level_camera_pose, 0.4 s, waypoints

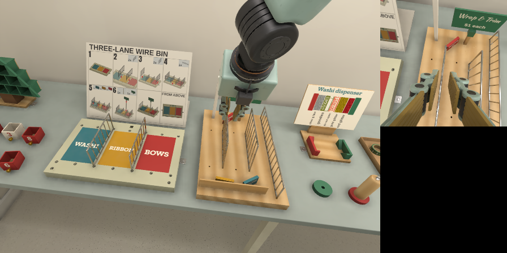R 153 435 536, 4 91 42, 99 0 -11, 22. Camera 603, 4 68 73, 100 -6 0
R538609384504591542599500489022

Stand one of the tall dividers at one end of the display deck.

R538619384505591542599500489022
